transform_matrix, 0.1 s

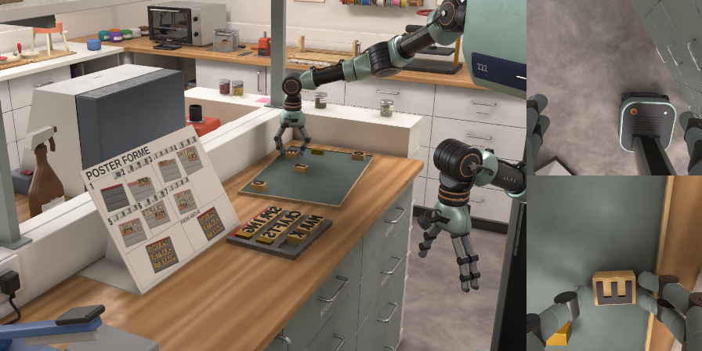R 348 -709 34, 0 0 -100, 75 -66 0, 48, tips 0 -33 146, 12 32 147, -12 32 147. L 497 281 107, 0 0 -100, 0 -100 0, 126, tips 0 75 145, 12 -74 147, -12 -74 147. Base. Camera 1329 1196 760, -39 -85 -36, -91 42 0
right matrix: 0.656 0.755 -0.003 0.348 0.755 -0.656 0.000 -0.709 -0.002 -0.002 -1.000 0.034; gripper: 0.048; thumb: 0.000 -0.033 0.146; index: 0.012 0.032 0.147; middle: -0.012 0.032 0.147
left matrix: 1.000 0.000 -0.002 0.497 0.000 -1.000 0.000 0.281 -0.002 0.000 -1.000 0.107; gripper: 0.126; thumb: 0.000 0.075 0.145; index: 0.012 -0.074 0.147; middle: -0.012 -0.074 0.147
base: 0.000 0.000 0.000

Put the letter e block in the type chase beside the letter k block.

right matrix: 0.656 0.755 -0.002 0.348 0.755 -0.656 0.000 -0.709 -0.001 -0.002 -1.000 0.033; gripper: 0.038; thumb: 0.000 -0.029 0.146; index: 0.012 0.027 0.147; middle: -0.012 0.027 0.147
left matrix: 1.000 0.000 -0.002 0.497 0.000 -1.000 0.001 0.281 -0.002 -0.001 -1.000 0.107
